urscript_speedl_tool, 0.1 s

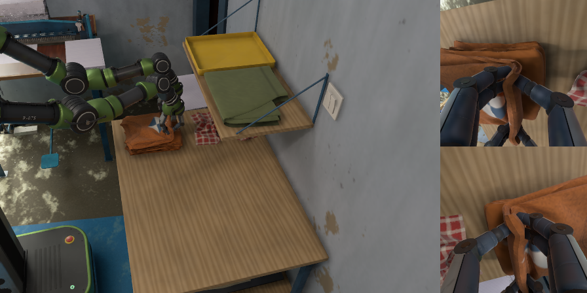R -143 1112 1232, -12 99 -9, -97 -14 -18, 1, tips 0 -7 141, 12 11 145, -12 11 145. L -170 1114 1359, -22 97 -12, 97 23 7, 2, tips 0 8 141, 12 -11 145, -12 -12 145. Base. Camera 2057, 4 70 72, 100 -6 0

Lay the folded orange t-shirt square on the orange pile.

speedl(in_tool([-0.005, -0.004, 0.000, 0.05, -0.01, 0.12]), a=5) # right
rq_move(255) # right
set_thumb([0.000, 0.000, 0.000]) # right
set_index([0.000, 0.000, 0.000]) # right
set_middle([0.000, 0.000, 0.000]) # right
speedl(in_tool([-0.002, 0.014, -0.007, -0.02, 0.02, 0.11]), a=5) # left
rq_move(255) # left
set_thumb([0.000, 0.000, 0.000]) # left
set_index([0.000, 0.000, 0.000]) # left
set_middle([0.000, 0.000, 0.000]) # left
set_base([0.000, 0.000, 0.00])
